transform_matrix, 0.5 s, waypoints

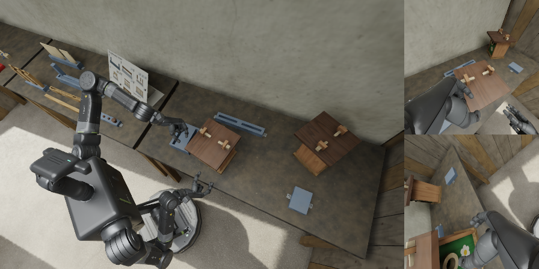R 405 -121 168, 85 49 -20, 22 -67 -70, 76, tips 15 1 124, 23 93 125, 6 92 125, -10 40 66, -21 39 60. L 417 61 341, -10 -60 -79, -96 -16 25, 17, tips 15 -24 124, 15 -70 126, 6 -43 74, -10 -40 66, -21 -39 59. Base. Camera 352 -436 1251, 15 44 -89, 83 -54 -13
right matrix: 0.480 0.225 0.848 0.405 -0.551 -0.675 0.491 -0.121 0.682 -0.703 -0.200 0.168; gripper: 0.076; thumb: 0.015 0.001 0.124; index: 0.023 0.093 0.125; middle: 0.006 0.092 0.125; ring: -0.010 0.040 0.066; little: -0.021 0.039 0.060
left matrix: 0.278 -0.955 -0.100 0.417 -0.782 -0.164 -0.602 0.061 0.558 0.246 -0.793 0.341; gripper: 0.017; thumb: 0.015 -0.024 0.124; index: 0.015 -0.070 0.126; middle: 0.006 -0.043 0.074; ring: -0.010 -0.040 0.066; little: -0.021 -0.039 0.059
base: 0.000 0.000 0.000

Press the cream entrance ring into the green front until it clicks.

done
